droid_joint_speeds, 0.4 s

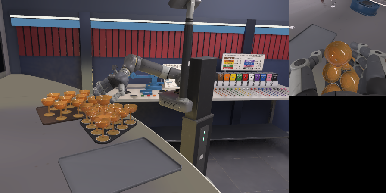R joints -35 75 101 105 85 -65 -21, 10 735 217, -17 80 -57, 98 21 0, 81, tips 0 -52 176, 30 46 178, 0 52 178, -30 46 177. Torso joints 778. Base. Camera -957 1402 575, 68 -67 -29, -69 -72 3

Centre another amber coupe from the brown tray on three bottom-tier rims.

[0.04, -0.03, 0.02, 0.03, 0.06, -0.01, 0.00, 0.36, 0.000, -0.016, 0.000, 0.000, 0.026, 0.000, 0.000, 0.011, 0.000, 0.000, 0.026, 0.000, 0.000, 0.000, 0.000, 0.000]
